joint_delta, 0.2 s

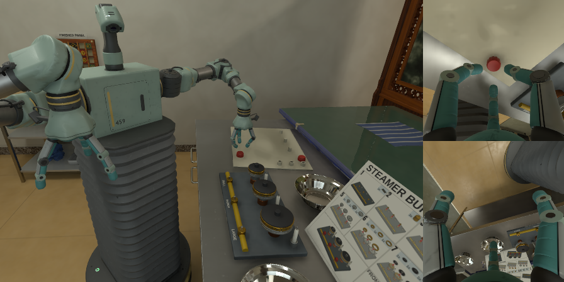R joints 108 56 -75 122 -119 140 108, 368 -264 317, 0 0 -100, 0 100 0, 142, tips 0 -82 147, 71 41 147, -71 41 147. L joints 77 101 -92 130 -125 92 24, 251 476 80, 0 0 -100, 93 38 0, 45, tips 0 30 146, 27 -15 146, -26 -15 146. Torso joints 351. Base. Camera 919 -395 641, -63 63 -45, 70 72 2

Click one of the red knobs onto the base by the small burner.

R500501501501500500501500 L493498486498494478512499t500500500i500500500m500500500 B500500500
